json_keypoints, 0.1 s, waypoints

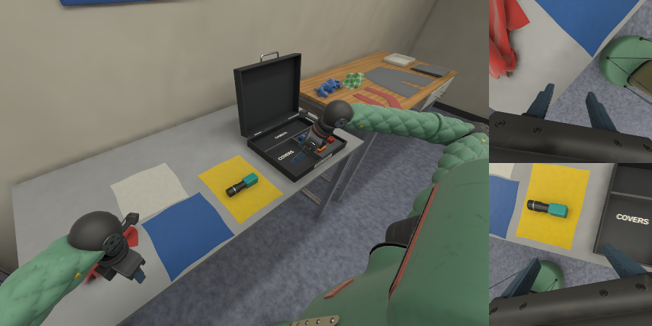R 520 -362 230, 36 20 -91, 43 -90 -3, 106. L 526 293 154, 0 0 -100, -90 -44 0, 55. Base. Camera 181 222 772, 54 -49 -69, -64 -76 4
{"right": {"points": [477.4, -386.5, 339.5, 493.4, -305.3, 232.0, 547.3, -419.7, 228.1]}, "left": {"points": [525.5, 293.8, 274.0, 492.3, 276.9, 154.0, 559.6, 309.5, 154.1]}, "base": [0.0, 0.0, 0.000]}

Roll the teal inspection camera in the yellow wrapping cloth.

{"right": {"points": [481.3, -382.4, 334.4, 505.3, -305.0, 227.8, 540.3, -418.5, 219.7]}, "left": {"points": [530.6, 263.1, 270.9, 498.6, 246.7, 150.9, 562.2, 280.0, 150.8]}, "base": [-0.1, 0.1, 0.000]}
